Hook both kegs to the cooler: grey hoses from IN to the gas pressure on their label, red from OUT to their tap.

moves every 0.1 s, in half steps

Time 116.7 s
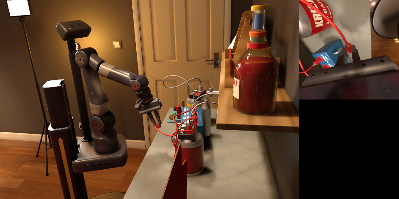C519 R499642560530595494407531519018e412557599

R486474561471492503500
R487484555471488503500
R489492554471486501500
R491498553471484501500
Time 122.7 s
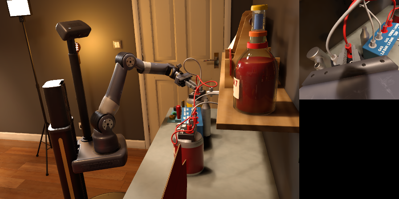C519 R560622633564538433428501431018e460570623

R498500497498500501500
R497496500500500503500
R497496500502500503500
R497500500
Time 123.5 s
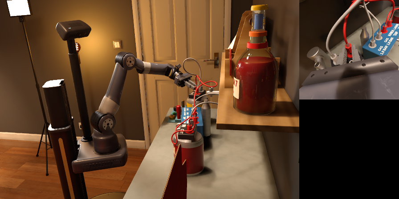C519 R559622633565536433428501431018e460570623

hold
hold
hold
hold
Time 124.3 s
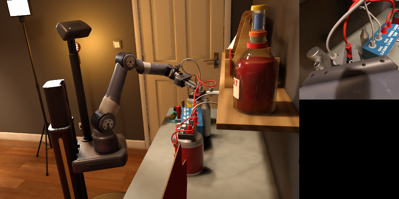C519 R559622633564536433428499431018e460571624

R502496496515498514500
R502500496512500511500
R500506497
R499514498
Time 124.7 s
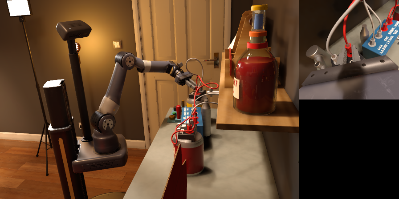C519 R560622633562544436428500431018e460570622

R499524498
hold
hold
R500524497
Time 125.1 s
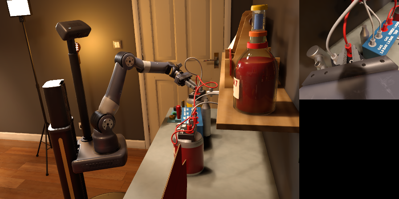C519 R559623633563542435428500430018e460570622

hold
R502524496
hold
hold
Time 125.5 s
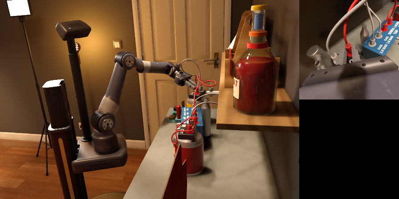C519 R559623634563542435428500430018e460570622

R502516496506500508500
R502508496510500510500
hold
R502510496
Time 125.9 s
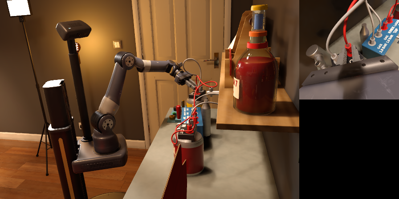C519 R559622633562547437428500431018e459569621

R500516497
R500522497
R502524499
hold
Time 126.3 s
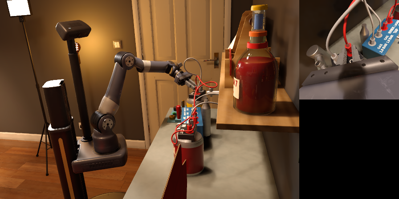C519 R559623634562545436428501431018e460569622

hold
hold
hold
hold
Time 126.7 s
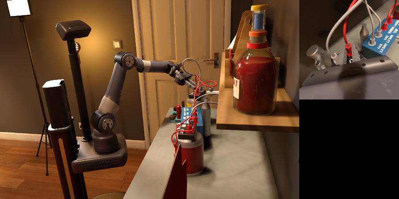C519 R559623634562545436428501431018e460570622

hold
R504522495
R502512496506500508500
R501504494508500511500
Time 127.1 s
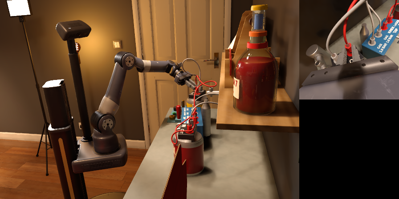C519 R559623634561547437428500431018e459570622

R503502493511500512500
R501500492511500512500
R503502493510500510500
R503502493509500509500
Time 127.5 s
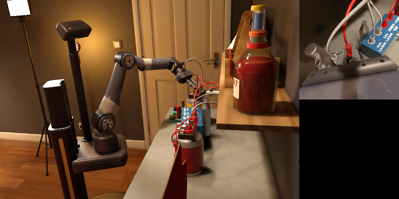C519 R560622633557557441428500431018e459569620

R501506494
R499512496
R499518496
R500524497
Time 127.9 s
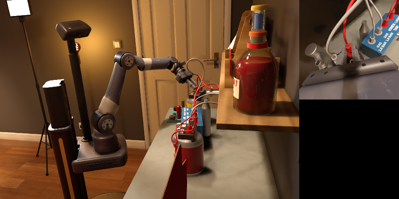C519 R560622633558557441428501430018e459569619

hold
hold
hold
hold
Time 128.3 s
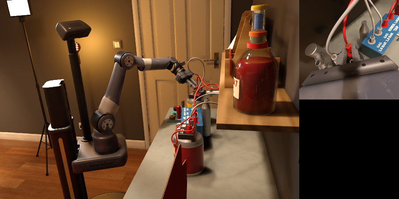C519 R560622633558556441428501430018e460569620

R501514494
R499504496
R499496496
R499492496502500503500
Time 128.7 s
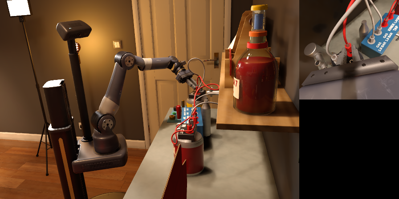C519 R560622633556559442428500430018e459569619

R500490497505500504500
R500492500507500507500
R499496498509500509500
R500498497507500507500
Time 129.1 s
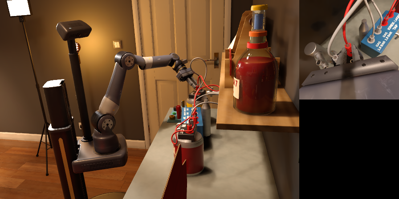C519 R560621633553564445428500430018e460569618

R500500497505500504500
R499506498
R499508498
R499512498
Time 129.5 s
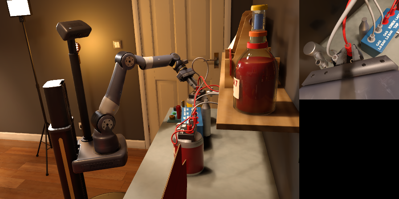C519 R560622633552566446428500431018e460569618

R498518497
R498522497
R498518497
R498518497
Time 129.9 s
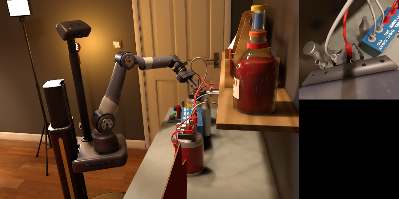C519 R560623633554564446428501430018e460569618

hold
hold
hold
hold
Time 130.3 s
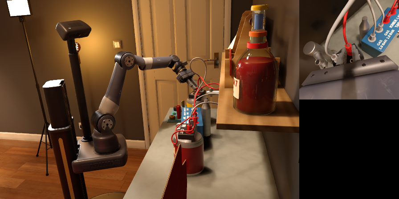C519 R560623633554564446428501430018e460569618

R499526496
R499532496
R499542496
R499548496
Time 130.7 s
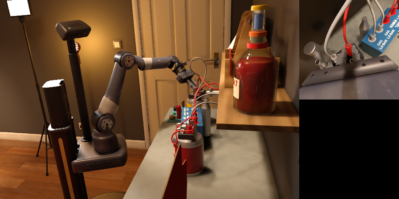C519 R560624633555562445428502430018e460569619

R500554497
R502552496
hold
hold
